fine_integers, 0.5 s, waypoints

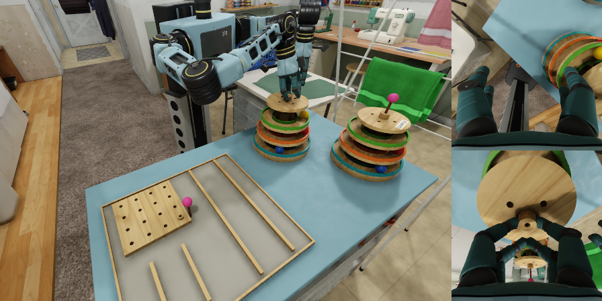R 482 -39 222, 30 7 -95, -24 97 0, 21, tips 18 -18 130, 19 20 131, -19 5 127, -19 -6 127. L 425 137 223, 0 0 -100, 41 -91 0, 112, tips 19 66 131, 19 -66 131, -19 -66 131, -19 66 131. Base. Camera 728 -740 555, -48 61 -63, 80 60 -3
48198,-3945,22163,-3482,28044,491,2088,1836,-1757,13045,1857,1950,13104,-1857,542,12728,-1857,-587,12729,42544,13686,22332,-30718,-6534,2,11170,1860,6610,13104,1857,-6610,13103,-1857,-6610,13103,-1857,6614,13101,0,0,0

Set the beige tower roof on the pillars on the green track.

48251,-4021,21669,-3649,28209,801,571,1836,-357,12542,1857,-414,12144,-1857,-468,12218,-1857,415,12226,42542,13685,22330,-30711,-6534,-4,11170,1860,6611,13104,1857,-6610,13103,-1857,-6610,13103,-1857,6615,13101,1,1,0
